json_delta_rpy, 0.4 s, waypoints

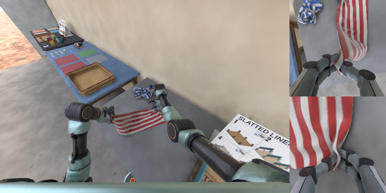R 609 -99 21, -2 0 -100, 93 36 -2, 0, tips 0 -10 148, 12 8 149, -12 7 149. L 438 201 197, 44 -20 -87, -87 -32 -37, 0, tips 0 6 145, 12 -4 146, -12 -4 146. Base. Head 0 48. Camera 130 0 715, 67 0 -74, 0 -100 0

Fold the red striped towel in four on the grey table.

{"right": {"position": {"x": -0.3, "y": 0.1, "z": 0.5}, "grip": 0.12, "thumb": {"thumb_x": 0.0, "thumb_y": -10.7, "thumb_z": -2.8}, "index": {"index_x": 0.0, "index_y": 13.2, "index_z": -2.3}, "middle": {"middle_x": 0.0, "middle_y": 14.2, "middle_z": -2.4}}, "left": {"position": {"x": 0.1, "y": -0.1, "z": 0.0}, "thumb": {"thumb_x": 0.0, "thumb_y": -29.1, "thumb_z": -19.2}, "index": {"index_x": 0.0, "index_y": 22.2, "index_z": -13.2}, "middle": {"middle_x": 0.0, "middle_y": 23.8, "middle_z": -13.3}}, "base": {"forward": 0.0, "left": -0.2, "turn_left": 0.0}}
